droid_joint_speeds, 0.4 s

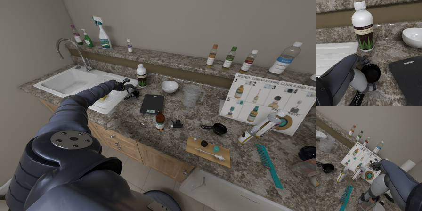R joints 60 92 -54 120 83 -34 18, 520 -341 1205, 37 21 -91, 87 27 41, 96, tips 15 -12 123, 21 106 124, 4 106 125, -13 107 122, -28 104 102. L joints 42 65 -51 49 111 -34 1, 598 604 946, 26 -43 -87, -85 -52 0, 57, tips 15 -11 124, 24 -84 125, 6 -83 125, -10 -40 62, -21 -40 56. Torso joints 803. Base. Head 34 45. Camera 118 46 1517, 59 40 -71, 56 -83 0

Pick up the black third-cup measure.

[0.00, 0.00, 0.00, 0.00, 0.00, 0.00, 0.00, 0.00, 0.000, 0.000, 0.000, 0.000, 0.000, 0.000, 0.000, 0.000, 0.000, 0.000, 0.000, 0.000, 0.000, 0.000, 0.000, 0.14, 0.18, -0.04, 0.24, -0.19, -0.12, 0.31, 0.56, 0.001, -0.004, 0.000, -0.001, 0.003, 0.000, 0.000, 0.004, 0.000, 0.000, 0.000, -0.007, 0.000, -0.003, -0.007, 0.000, 0.000, 0.000, 0.000, 0.00, 0.00]
